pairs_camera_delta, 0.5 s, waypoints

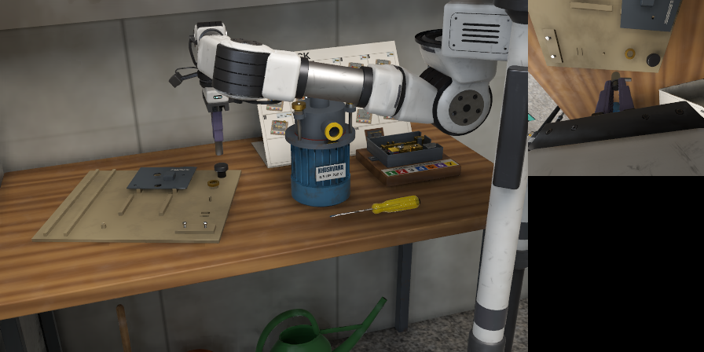R -106 -95 1440, 4 91 42, -20 -40 89, 11. Base. Camera 663, -5 -91 -41

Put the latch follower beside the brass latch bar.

position x=+103 y=-94 z=+73 rotation rx=-0.4 ry=-5.9 rz=-2.7 grip=-11 | base forward=-1 left=+0 turn_left=+0.0
